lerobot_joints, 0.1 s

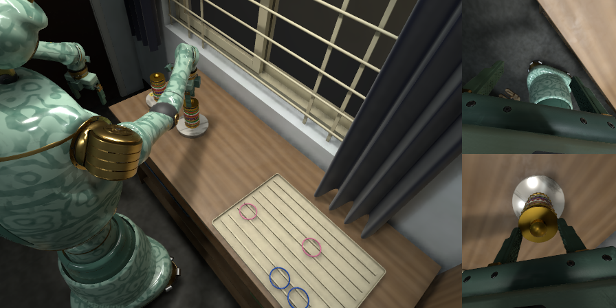R joints 62 -13 -8 48 46 -130 134, 610 -91 170, 0 0 -100, 95 31 0, 60. L joints 80 60 -91 115 103 -94 95, 423 279 165, 1 0 -100, 17 -98 0, 110. Torso joints 318. Base. Camera -182 -610 980, 58 23 -78, 42 -90 5
{"right_j1.pos": 62.0, "right_j2.pos": -13.1, "right_j3.pos": -7.9, "right_j4.pos": 48.4, "right_j5.pos": 45.9, "right_j6.pos": -129.9, "right_j7.pos": 133.7, "right_grip.pos": 54, "left_j1.pos": 80.2, "left_j2.pos": 60.0, "left_j3.pos": -91.1, "left_j4.pos": 114.8, "left_j5.pos": 102.7, "left_j6.pos": -94.2, "left_j7.pos": 94.7, "left_grip.pos": 100, "t1.pos": 317.9, "forward.pos": 0.0, "left.pos": 0.0, "turn_left.pos": 0.0}

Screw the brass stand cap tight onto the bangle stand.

{"right_j1.pos": 62.2, "right_j2.pos": -13.4, "right_j3.pos": -7.1, "right_j4.pos": 49.5, "right_j5.pos": 46.6, "right_j6.pos": -132.2, "right_j7.pos": 133.2, "right_grip.pos": 91, "left_j1.pos": 80.1, "left_j2.pos": 60.0, "left_j3.pos": -91.1, "left_j4.pos": 114.8, "left_j5.pos": 102.7, "left_j6.pos": -94.2, "left_j7.pos": 94.7, "left_grip.pos": 100, "t1.pos": 317.9, "forward.pos": -0.2, "left.pos": -0.1, "turn_left.pos": 0.0}
